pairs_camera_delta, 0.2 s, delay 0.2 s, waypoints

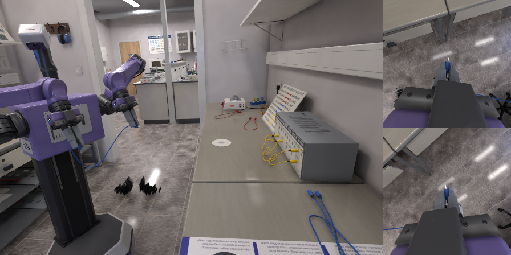R -403 58 747, 40 91 5, -56 28 -78, 11. L -257 -17 950, 40 91 4, -56 29 -78, 12. Base. Camera 486, -6 -95 -31

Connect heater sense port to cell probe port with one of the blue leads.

R: position x=-1 y=+0 z=+0 rotation rx=+0.1 ry=+0.0 rz=+0.0 grip=-11 | L: position x=-1 y=+0 z=-1 rotation rx=+0.4 ry=-0.8 rz=-0.3 grip=-11 | base forward=-84 left=-6 turn_left=+8.6
